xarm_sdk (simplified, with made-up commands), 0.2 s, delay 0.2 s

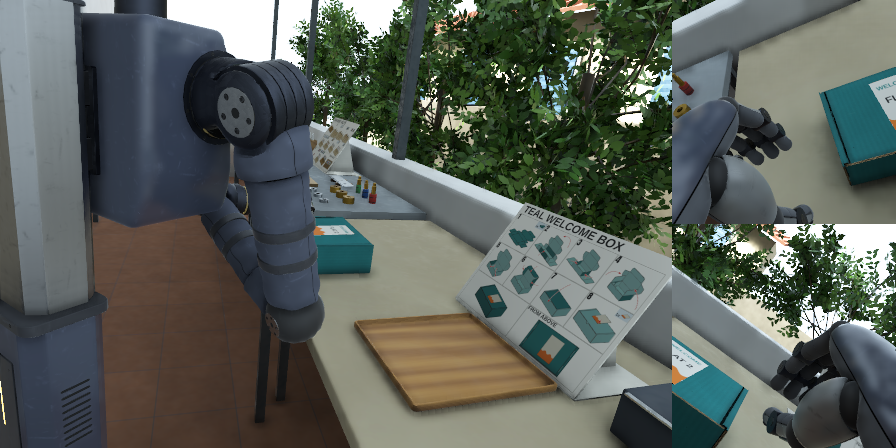R 408 -58 953, 66 -33 -67, 60 -30 74, 15, tips 15 32 124, 21 62 125, 4 62 126, -12 62 122, -28 64 109. L 604 179 994, -5 -27 -96, -86 50 -9, 52, tips 14 -13 125, 21 -80 126, 4 -81 126, -12 -81 122, -28 -83 109. Base. Camera -394 -628 1234, 83 49 -28, 53 -84 11
right.set_servo_cartesian([407.7, -57.8, 952.6, 132.2, 0.0, 63.6])
right.set_gripper_position(134)
right.move_thumb(14.9, 31.9, 124.2)
right.move_index(20.6, 62.0, 124.9)
right.move_middle(4.0, 62.0, 125.6)
right.move_ring(-12.4, 61.9, 121.8)
right.move_little(-27.7, 64.3, 109.0)
left.set_servo_cartesian([603.9, 178.9, 993.8, -174.6, -15.0, -121.5])
left.set_gripper_position(459)
left.move_thumb(14.4, -13.5, 124.5)
left.move_index(20.8, -80.0, 125.5)
left.move_middle(4.3, -80.6, 125.6)
left.move_ring(-12.3, -81.2, 121.6)
left.move_little(-28.0, -83.3, 108.9)
base.move(0.0, 0.0, 0.0)

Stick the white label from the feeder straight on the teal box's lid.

right.set_servo_cartesian([402.6, -62.9, 964.8, 132.1, 0.0, 63.6])
right.set_gripper_position(388)
right.move_thumb(14.9, 13.9, 124.2)
right.move_index(20.6, 79.0, 124.9)
right.move_middle(4.0, 76.0, 124.6)
right.move_ring(-12.4, 77.9, 121.8)
right.move_little(-27.7, 79.3, 109.0)
left.set_servo_cartesian([603.0, 180.0, 993.6, -174.7, -15.0, -121.4])
left.set_gripper_position(708)
left.move_thumb(15.4, 3.5, 124.5)
left.move_index(20.8, -97.0, 125.5)
left.move_middle(4.4, -96.6, 125.6)
left.move_ring(-12.3, -97.2, 121.6)
left.move_little(-28.0, -97.3, 105.9)
